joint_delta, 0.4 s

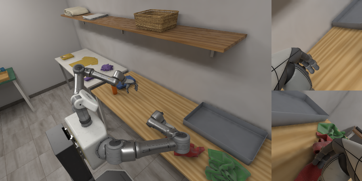R joints 73 47 -89 115 58 -109 155, 603 -222 55, 2 -6 -100, 33 -94 7, 39, tips 14 23 135, 25 78 136, 7 78 135, -11 79 131. L joints 105 86 -104 129 70 -48 61, 608 274 278, 0 0 -100, -97 25 0, 69, tips 12 -8 134, 25 -93 135, 7 -93 135, -12 -94 131. Torso joints 693. Base. Camera -68 -705 1131, 48 65 -58, 76 -64 -9

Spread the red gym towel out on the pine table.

R524493479486542510542506t500498500i500503500m500503500r500503500 L500500500500500500500501t500500500i500500500m500500500r500501500 B500500500
